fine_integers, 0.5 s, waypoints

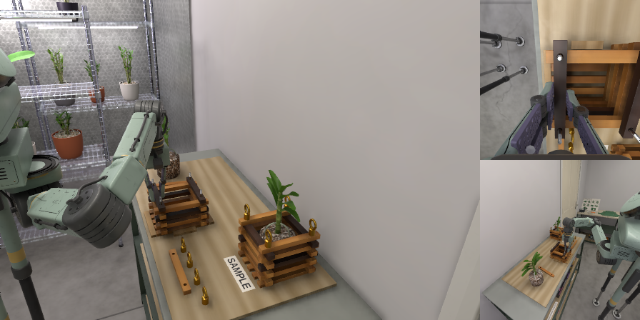R 529 -1 940, 0 0 -100, 100 -1 0, 17. Base. Camera 396 -921 1454, 37 84 -41, 92 -39 2
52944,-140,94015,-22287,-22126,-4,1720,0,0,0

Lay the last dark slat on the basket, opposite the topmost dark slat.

52930,-142,93915,-22201,-22218,-15,3037,-9,1,0
